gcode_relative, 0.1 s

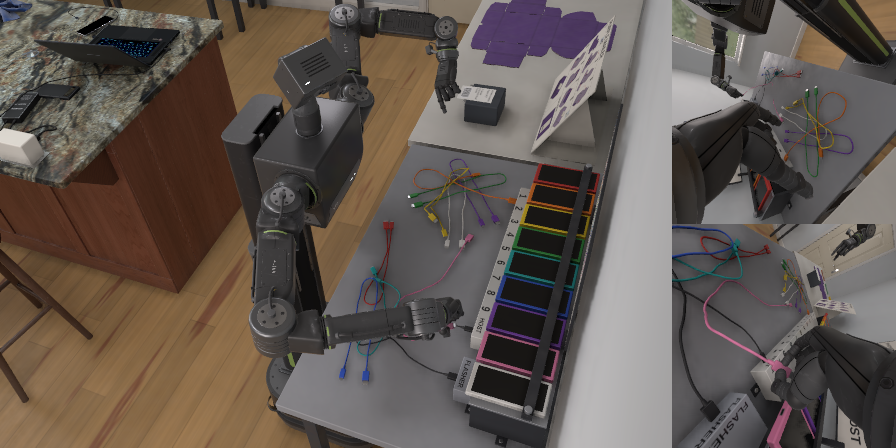R 480 -255 133, 36 9 -93, -23 97 0, 1, tips 16 30 90, 15 48 93, 6 38 53, -9 37 47, -19 36 42. L 268 467 215, 41 -2 -91, 13 99 4, 61, tips 13 11 103, 13 -89 104, 5 -37 63, -8 -34 56, -18 -33 50. Base. Camera 712 -1091 1370, -35 61 -71, 91 39 -11

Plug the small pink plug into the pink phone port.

T1 G91 G1 X8.8 Y-1.3 Z-5.1 A-0.1 B1.4 C-0.6 S0.0
T2 G91 G1 X0.3 Y-0.1 Z-0.1
